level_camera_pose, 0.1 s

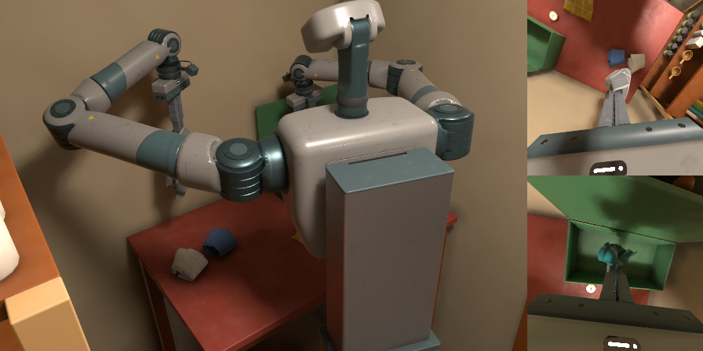R 111 737 1584, 6 98 19, 84 -15 52, 4. L -294 558 1264, -2 100 3, -36 2 -93, 2. Base. Camera 980, -4 50 86, 100 7 0
R528684646506598519584485552004 L426640566498600503464502407002 B500500500

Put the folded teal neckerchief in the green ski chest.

R531692649509597522583481552001 L426640566498600503464502407006
